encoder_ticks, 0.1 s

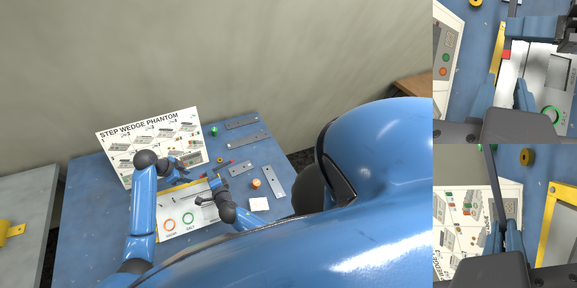R joints -28 -33 117 -58 -39 149, 409 -174 96, 90 -12 -41, -42 -10 -90, 8. L joints -27 11 102 30 -103 -60, 426 -80 131, -11 -49 -86, -99 12 6, 28. Torso joints 768. Base. Head -29 56. Camera 93 -35 832, 49 -27 -83, -48 -88 0
1728,1670,3381,1388,1610,3745,8,1745,2175,3207,2392,878,1369,28,768,0,0,2048,1722,2682

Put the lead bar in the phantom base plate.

1721,1672,3351,1339,1641,3790,0,1720,2249,3084,2461,896,1440,28,768,0,0,2048,1722,2682
